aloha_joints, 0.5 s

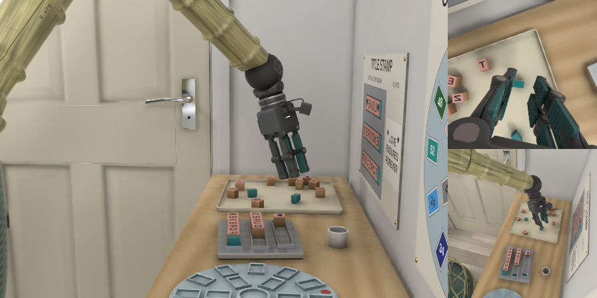R joints 148 -13 10 94 -15 -45 96, 809 -63 890, 21 -23 -95, -93 -36 -11, 29. Torso joints 418. Camera 148 -1005 1150, 45 87 -18, 89 -46 -1
[2.583, -0.232, 0.182, 1.638, -0.264, -0.789, 1.675, 0.26, 0.418]

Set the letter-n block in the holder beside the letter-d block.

[2.373, -0.251, 0.322, 1.331, -0.617, -0.933, 1.582, 0.26, 0.418]
